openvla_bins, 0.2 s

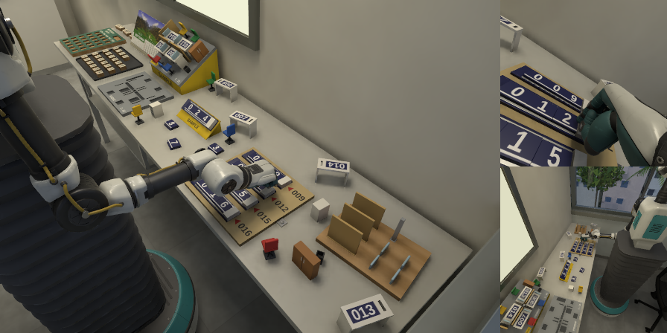R 40 52 992, 22 50 84, 75 -63 19, 0, tips 21 44 81, 17 48 125, 6 44 74, -10 40 66, -22 39 60. Base. Camera 754, -1 -74 -68

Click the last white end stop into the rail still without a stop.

127 130 133 128 128 128 0 128 128 128 128 128 128 128 128 128 128 128 128 128 128 128 128 128 128
